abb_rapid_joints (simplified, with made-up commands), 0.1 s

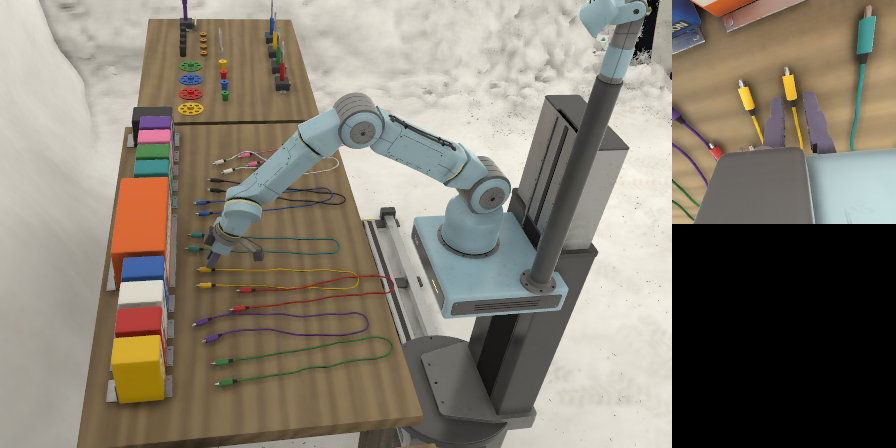R joints -6 53 -3 83 -9 21 7, 738 38 37, 42 -3 -91, -8 -100 0, 20. Torso joints 539. Base. Camera 719 1279 1138, -18 -77 -62, -98 17 7
MoveAbsJ [-6.0,53.4,-3.1,83.5,-9.4,21.3,7.4], v10, fine, tool0;
g_MoveTo 19.6;
Set_torso [539.2];
Set_base [0.0,0.0,0.0];

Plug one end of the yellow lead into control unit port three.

MoveAbsJ [-5.8,55.9,-3.1,81.8,-9.0,19.7,7.8], v150, fine, tool0;
